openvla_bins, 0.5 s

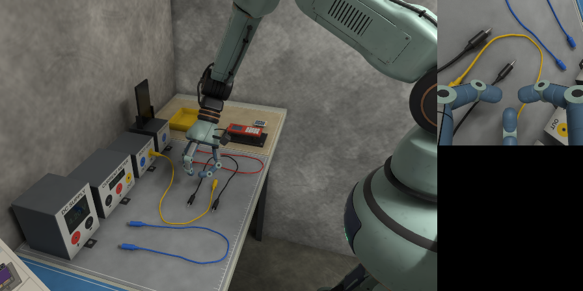R -68 80 914, -25 97 2, -95 -25 -18, 22, tips 0 -19 133, 17 9 133, -17 9 133. Base. Camera 625, 0 -84 -54

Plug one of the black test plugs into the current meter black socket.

130 135 128 133 113 112 40 128 128 128 128 128 128 128 128 128 128 128 128
